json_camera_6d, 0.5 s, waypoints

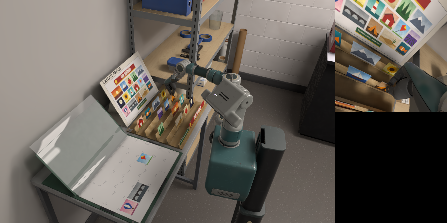R 25 -115 1809, 15 82 55, -84 -19 51, 0, tips 15 39 125, 17 50 125, 7 43 73, -10 40 65, -21 39 59. Base. Camera 1084, 3 -78 -62
{"arm": {"position": [0.025, -0.115, 1.809], "rotation": [-0.525, 0.538, -0.660, -0.838, -0.195, 0.509], "gripper": 0.000, "thumb": [0.015, 0.039, 0.125], "index": [0.017, 0.050, 0.125], "middle": [0.007, 0.043, 0.073], "ring": [-0.010, 0.040, 0.065], "little": [-0.021, 0.039, 0.059]}, "base": [0.000, 0.000, 0.000]}

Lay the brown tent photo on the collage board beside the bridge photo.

{"arm": {"position": [0.027, -0.154, 1.750], "rotation": [-0.525, 0.538, -0.660, -0.839, -0.195, 0.509], "gripper": 0.000, "thumb": [0.016, 0.047, 0.123], "index": [0.018, 0.045, 0.124], "middle": [0.007, 0.043, 0.068], "ring": [-0.010, 0.040, 0.061], "little": [-0.021, 0.039, 0.055]}, "base": [0.000, 0.000, 0.000]}
